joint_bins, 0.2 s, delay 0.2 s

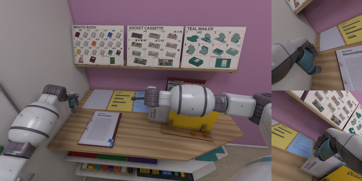R joints 63 66 -69 118 14 -87 93, 669 -413 211, 27 -21 -94, 74 -58 34, 7, tips 21 46 152, 33 70 153, 13 76 155. L joints 60 14 -37 72 25 -69 19, 896 64 157, 6 -2 -100, -98 20 -6, 52, tips 21 -22 153, 30 -94 154, 6 -95 154. Torso joints 556. Base. Head -26 34. Camera 125 -39 735, 75 -36 -56, -44 -90 0

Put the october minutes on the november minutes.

126 145 134 130 151 142 119 31 128 128 128 128 125 128 128 127 128 128 128 128 127 128 128 128 111 128 128 128 128 128 128 128 128 128 128 128 128 128 128 128
